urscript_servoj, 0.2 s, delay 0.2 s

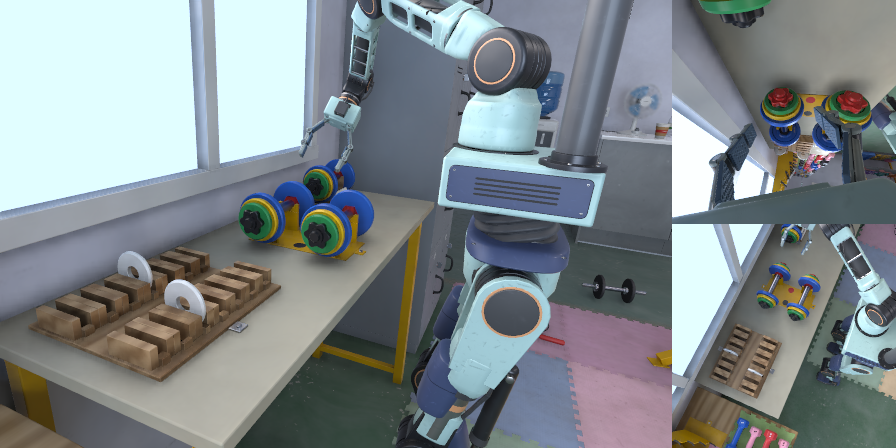R joints 26 61 -35 76 59 87 1, 490 -274 176, 17 58 -79, -95 -12 -29, 100. Torso joints 441. Base. Camera 25 828 377, 33 -89 -31, -93 -36 5
servoj([0.4606, 1.0639, -0.6092, 1.3259, 1.0379, 1.5098, 0.0170])
rq_move(69)
set_torso([0.441])
set_base([0.000, 0.000, 0.0000])

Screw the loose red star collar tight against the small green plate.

servoj([0.4233, 1.0072, -0.6430, 1.3596, 0.9959, 1.4839, 0.0218])
set_base([0.000, 0.000, -0.0001])
